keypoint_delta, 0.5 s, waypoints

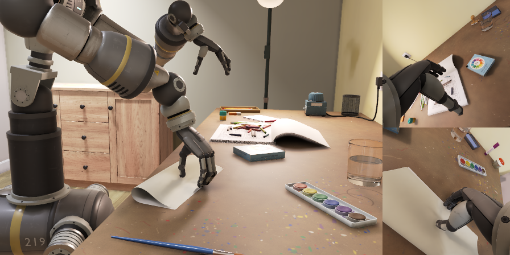R 6 263 777, -23 97 8, 92 24 -31, 36, tips 13 16 104, 17 65 105, 3 64 105, -11 64 102, -23 65 92. L 63 45 1135, 0 100 0, -100 0 -4, 81, tips 13 10 103, 18 -89 104, 3 -90 105, -11 -90 102, -24 -88 86. Camera 1031, 0 19 98, 100 -1 0

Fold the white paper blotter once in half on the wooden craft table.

R485501504499504501528502492t500494500i500513500m500507500r500506500l500506500 L500500500
